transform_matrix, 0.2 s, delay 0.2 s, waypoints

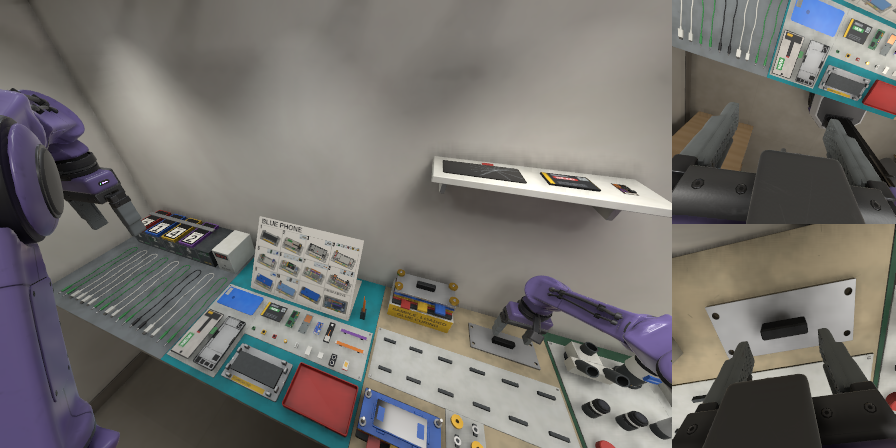R 593 -443 68, 0 -1 -100, -15 -99 1, 72. L 416 569 468, 0 0 -100, 0 -100 0, 94. Base. Camera 136 18 765, 78 17 -60, 21 -98 0
right matrix: 0.988 -0.151 -0.004 0.593 -0.152 -0.988 -0.007 -0.443 -0.002 0.008 -1.000 0.068; gripper: 0.072
left matrix: 1.000 0.000 0.000 0.416 0.000 -1.000 0.000 0.569 0.000 0.000 -1.000 0.468; gripper: 0.094
base: 0.000 0.000 0.000

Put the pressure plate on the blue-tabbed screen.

right matrix: 0.986 -0.167 -0.002 0.594 -0.167 -0.986 -0.006 -0.443 -0.001 0.006 -1.000 0.031
left matrix: 1.000 0.001 0.001 0.416 0.001 -1.000 0.000 0.569 0.001 0.000 -1.000 0.468
